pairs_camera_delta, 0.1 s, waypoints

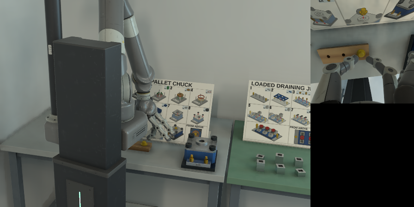R -48 142 1829, 2 95 32, 93 10 -36, 20, tips 0 -23 176, 30 124 157, 0 20 178, -30 124 157. Base. Camera 1575, 3 -94 -34

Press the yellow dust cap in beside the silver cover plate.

position x=+0 y=+0 z=+0 rotation rx=+0.1 ry=+0.0 rz=+0.1 grip=+1 thumb thumb_x=+0 thumb_y=+0 thumb_z=+0 index index_x=+0 index_y=+0 index_z=+0 middle middle_x=+0 middle_y=+0 middle_z=+0 | base forward=+0 left=+0 turn_left=+0.0
